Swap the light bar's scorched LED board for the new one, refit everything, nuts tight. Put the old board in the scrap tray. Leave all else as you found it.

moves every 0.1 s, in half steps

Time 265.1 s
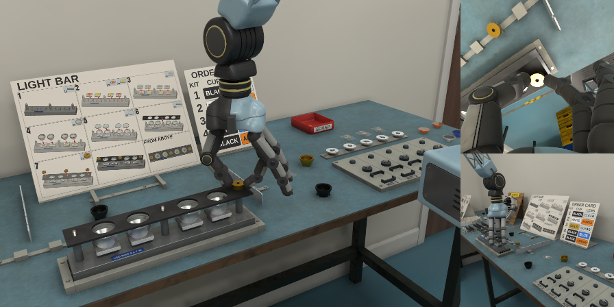C523 R499603456500600500597500476020t500477675i530597676m500520677r470599675e548443405

R500500500500572500500
R500500500500530498500
hold
hold
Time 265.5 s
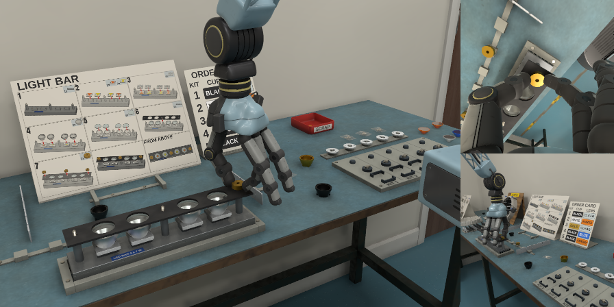C523 R499603456500600500584500445020t500477675i530597676m500520677r470599675e545444400

R500496500t500511496m500483493r500499500
R500494500t500505498m500492497
Rt500499500m500500501r500501500
Rm500501500r500501500
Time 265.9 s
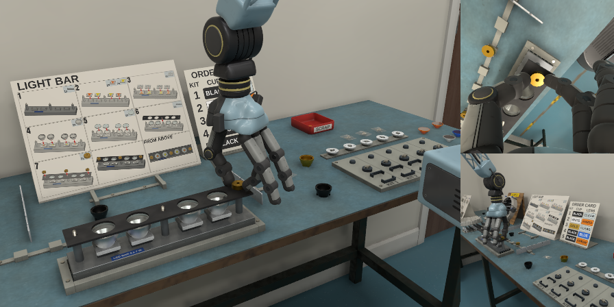C523 R499602456500600500584500446021t500477675i530597676m500521678r470599675e546444400

R500496500500496500500t500499500
R500498500500488500500t500499500m500500499
R500500500500454502500t500498500m500501499
R502500500500416502500t500496500m500504499
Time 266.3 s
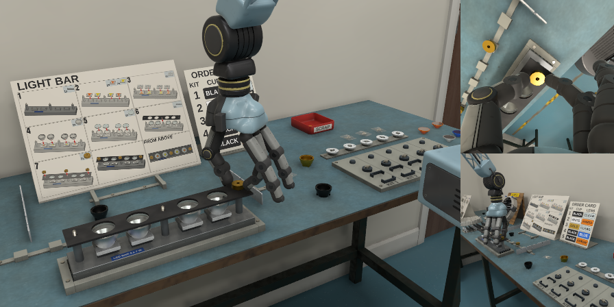C523 R498602456500600500591500460024t500475675i530597676m500523677r470600675e547443402

R502500500500398500500m500504500
R500500500500396500500t500497500i500503498r500503498
R498500500500398500500t500497501i500515491m500502501r500513492
R502498500500398502500i500520487m500502501r500515491
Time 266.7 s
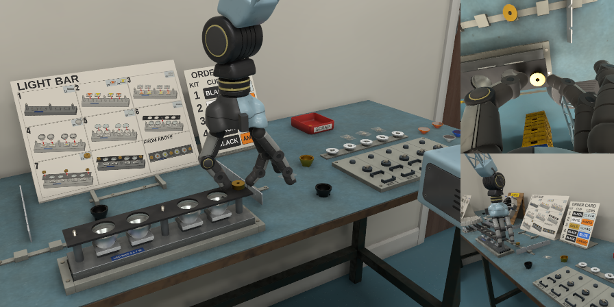C523 R499602456500600500594500535031t500472675i530601674m500526677r470603673e552441411

R502498500500396502500t500498501i500518488r500515490
R500500500500394500500i500514490r500511491
R500500500500392500500t500499500i500509493m500501500r500508493
R500500500500392500500t500499500r500508493
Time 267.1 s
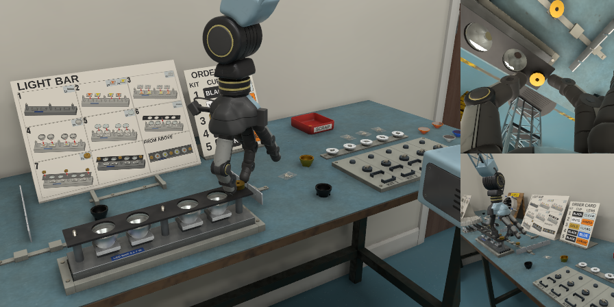C523 R499602456500600501550499587034t500470676i530621660m500528678r470618663e557440420

R502500500500394500500i500502498
R500500500498394500500i500504497
R500500500498392500500
R502500500500392502500i500503498
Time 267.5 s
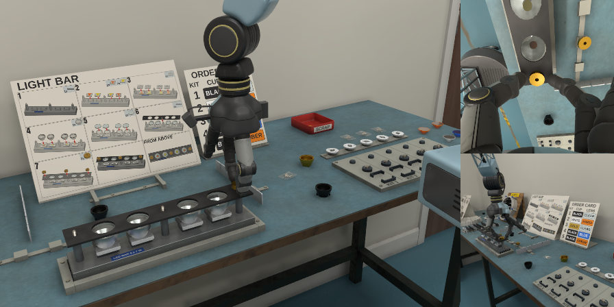C523 R499602456500600500462500592035t500470676i530624658m500528678r470624657e562440429

R502500498500392502500
R500500500500394500500
R500500502500396500500
R500500500500396500500
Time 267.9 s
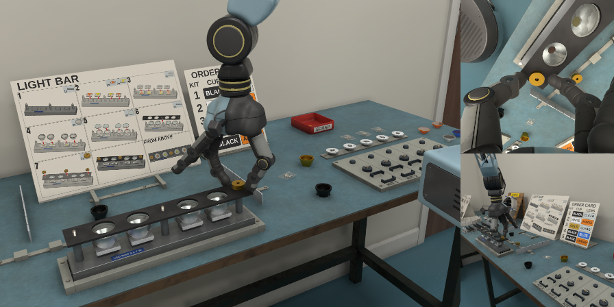C523 R499602456500600500407500536035t500470676i530624658m500528678r470624657e567442439

R502498500500396500500
R500498500500398500500e527516555
R500500500498398500500
R502500502500398500500
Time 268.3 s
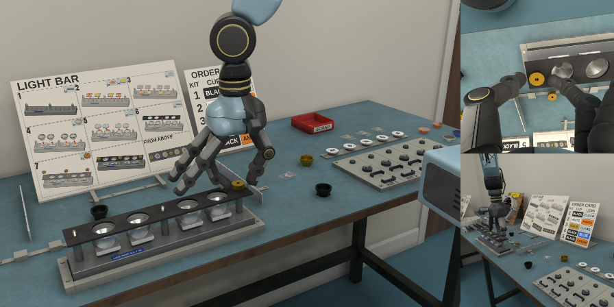C523 R499602456500600500408500460035t500470676i530624658m500528678r470624657e573445450

R502500500500400500500
R500500498500402500500
R500500502500402502500
R500500502500402502500
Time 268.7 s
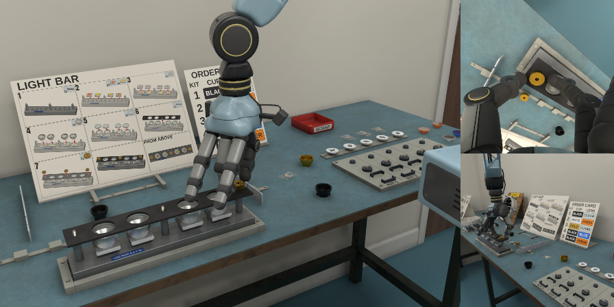C523 R499602456500600500460500408035t500470676i530624658m500528678r470624657e578449460

R500500500500402500500
R500502500500404500500
R500502500500406500500
R502500500500408502500
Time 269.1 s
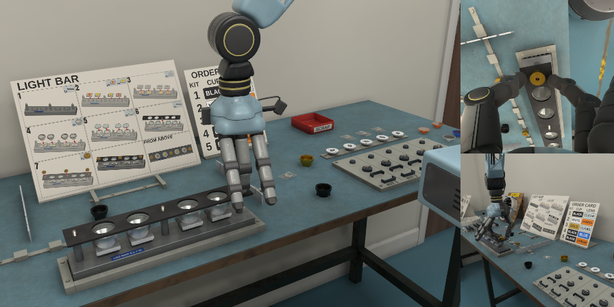C523 R499602456500600500531500405035t500470676i530624658m500528678r470624657e583455469

R500500500500408502500
R500500500502408500500
R500500500502408500500
R500500498500410500500e521538542
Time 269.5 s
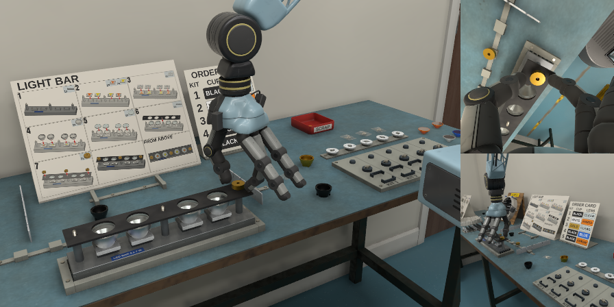C523 R499603456500600500585500447035t500470676i530624658m500528678r470624657e587462477

R502500500500410502500
R502500502500412502500
R500500500500434500500
R498500500500470500500
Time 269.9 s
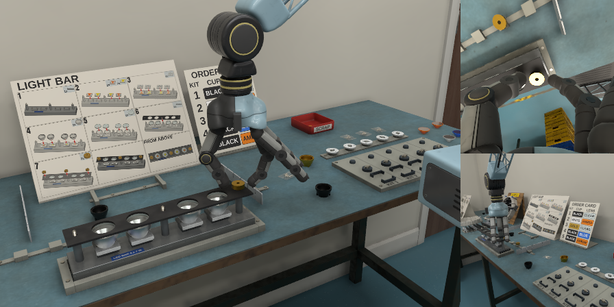C523 R499602456500600500600500506035t500470676i530624658m500528678r470624657e591469485

hold
hold
Rt500501500
R502502500t500504500m500496500
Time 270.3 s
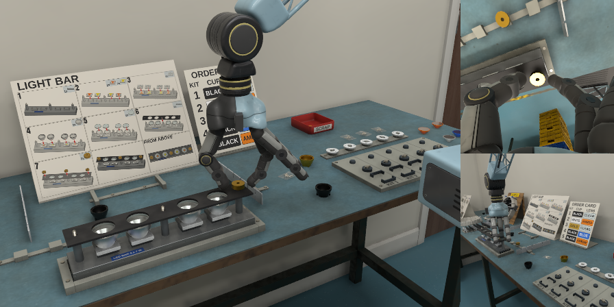C523 R499603456500600500600500508035t500470676i530624658m500528678r470624657e591470485

R502504500t500505500m500495500
Rt500505500
Rt500505500m500495500
Rt500505500m500495500
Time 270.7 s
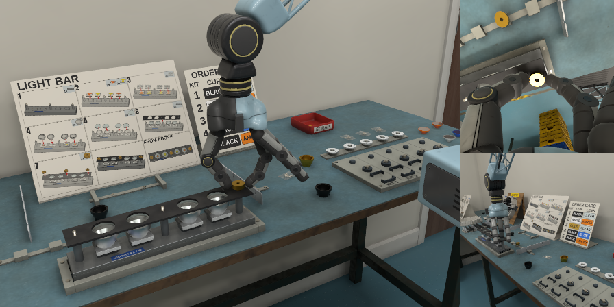C523 R499603456500600500600500508025t500475676i530624658m500523678r470624657e591470485

R500500500500502500500t500501500m500495500
R500500500500504500500t500505498i500499500m500493497r500498502
R500500500500512500500t500510496i500496503m500485494r500493506
R500500498500540500500t500513495i500493506m500482492
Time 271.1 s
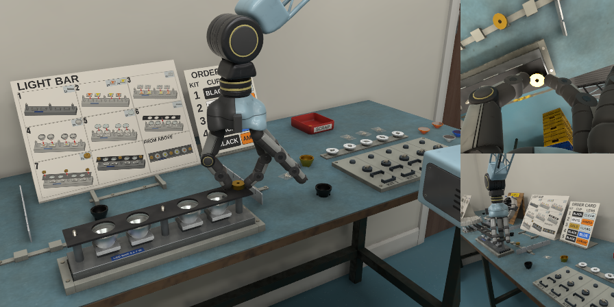C523 R499603456500600500600500500021t500476676i530618663m500521678r470621660e590469485

R500498498500572500500t500507497i500493506m500490496r500492506e486472473
R500498498500588498500t500506498i500494504m500491497r500492506
R500498500500590500500t500507497i500495504m500489496r500492506
R500498500500590500500t500510497i500495503m500486495r500492505
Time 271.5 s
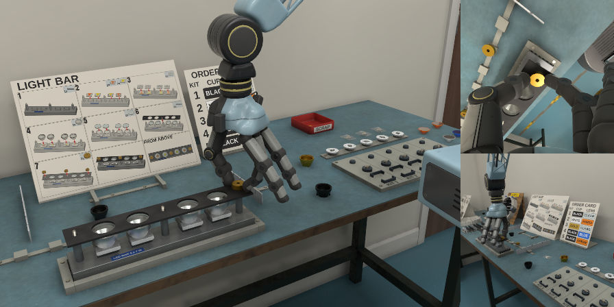C523 R499603456500600500580501440021t500477675i530610668m500521677r470612667e587462478

R500498500498592500500t500511497i500494504m500483494r500492505
R498498500498594500500t500512496i500495503m500481493r500492505e481472465
R498498498500594498500t500513495i500495503m500480492r500492505
R500498500500594498500r500492504
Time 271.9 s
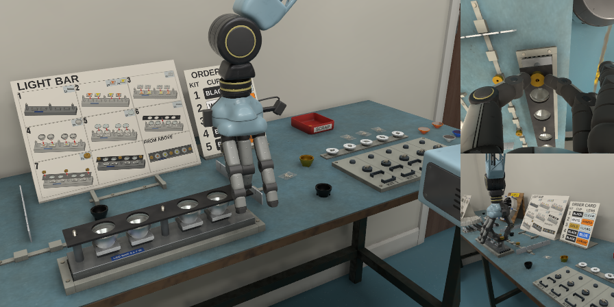C523 R499603456500600500522500403020t500477675i530604672m500521677r470602673e582455470

R498498500500594500500i500497501r500495502
R500498500500596500500
R498498500498598500500i500497501r500496502
R498498500498598500500i500495502
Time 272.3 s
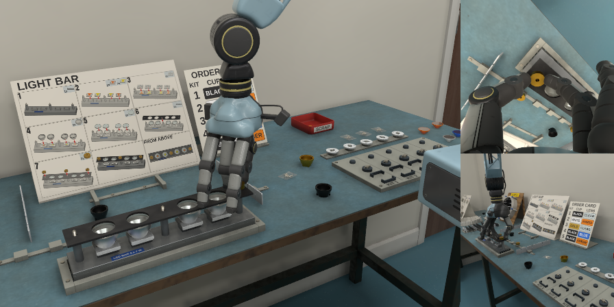C523 R499603456500600500452500412020t500477675i530601674m500521677r470597675e577449460

R498500500500598500500
R498500500500600498500i500495502
R498498500500602500500e480484458
R500498500500604500500
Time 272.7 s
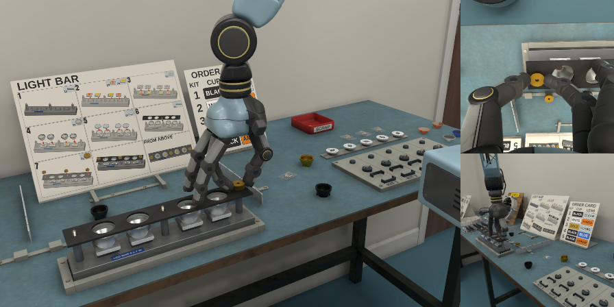C523 R499603456500600500405500469020t500477675i530596676m500520677r470595677e572445450

R500498500500604500500
R500500500498602500500
R500500502498602500500
R500500502500604500500
